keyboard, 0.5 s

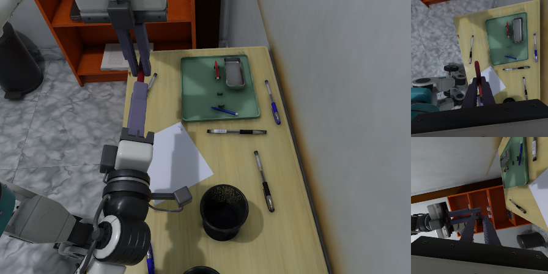R -121 407 348, -3 0 100, -34 94 -1, 21. L -125 402 411, 0 100 0, 100 0 4, 12. Base. Camera 600, 0 85 53, 100 0 0

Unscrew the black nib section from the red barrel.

R> k2 j60 L> s5 x12
